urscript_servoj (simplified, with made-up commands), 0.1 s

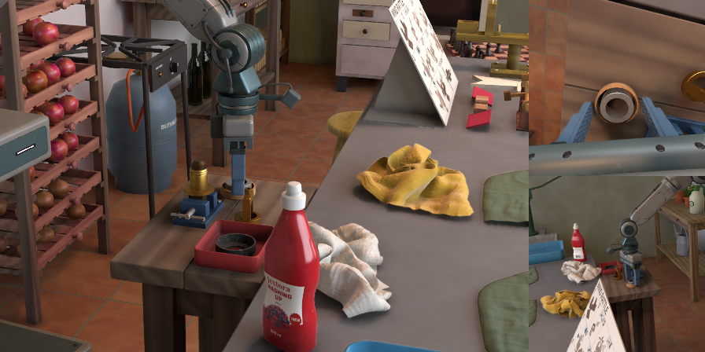R joints -19 45 -14 87 13 49 155, 634 92 27, 1 0 -100, 41 -91 0, 65. Torso joints 358. Camera 1193 -1163 565, -35 86 -36, 92 38 2
servoj([-0.3265, 0.7797, -0.2522, 1.5209, 0.2316, 0.8637, 2.7100])
rq_move(105)
set_torso([0.358])

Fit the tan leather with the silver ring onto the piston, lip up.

servoj([-0.3304, 0.7526, -0.2582, 1.5137, 0.2239, 0.8975, 2.7069])
